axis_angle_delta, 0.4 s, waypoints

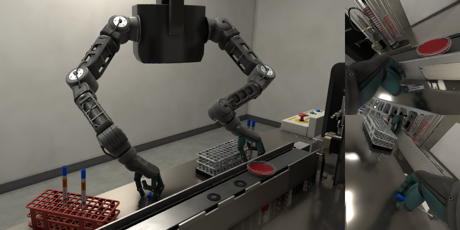R 582 -249 865, 1 2 -100, 45 89 2, 27, tips 15 26 124, 24 68 125, 6 68 126, -10 40 66. L 546 158 917, 14 8 -99, -55 -82 -14, 24, tips 15 -28 125, 23 -66 125, 6 -67 126, -10 -40 66. Base. Camera 1466 -450 1398, -91 29 -28, 30 95 1

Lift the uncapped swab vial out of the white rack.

right position: 0.0 0.0 0.0; gripper: 2.7; thumb: 0.0 0.0 0.0; index: 0.0 0.0 0.0; middle: 0.0 0.0 0.0; ring: 0.0 0.0 -0.1
left position: 0.1 0.0 -5.1; rotation: -0.67 -0.52 -0.53 0.1; gripper: 2.4; thumb: 0.0 0.0 0.0; index: 0.0 0.0 0.0; middle: 0.0 0.0 0.0; ring: 0.0 0.0 0.0
base: 0.0 0.0 0.0
